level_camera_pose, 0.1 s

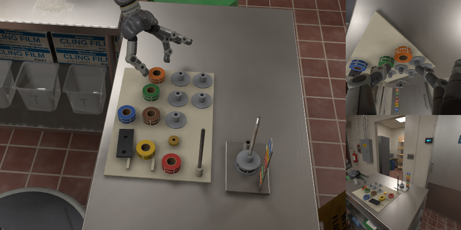R -45 1062 1060, 39 83 -39, 77 -5 64, 63, tips 0 -44 176, 30 125 157, 0 42 178, -30 125 157. Base. Camera 1137, 1 78 62, 100 -1 0
R489766515539583461577495564063t500500500i500500500m500500500r500500500 B500500500

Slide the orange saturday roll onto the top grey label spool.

R489770515537584461577495563064t500499500
